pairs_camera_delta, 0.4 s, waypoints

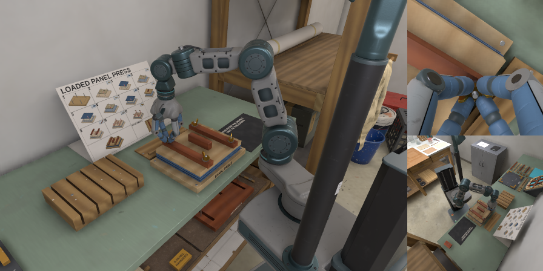R -129 4 1030, -2 84 54, -62 -43 65, 11, tips 0 -15 156, 16 0 157, 0 15 157, -15 0 157. Base. Camera 666, 2 -84 -54

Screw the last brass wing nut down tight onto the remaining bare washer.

position x=-1 y=-1 z=-2 rotation rx=-0.2 ry=+3.6 rz=+2.4 grip=-11 thumb thumb_x=+0 thumb_y=+22 thumb_z=-14 index index_x=-33 index_y=+0 index_z=-23 middle middle_x=+0 middle_y=-34 middle_z=-25 ring ring_x=+32 ring_y=+0 ring_z=-23 | base forward=+0 left=+0 turn_left=+0.0
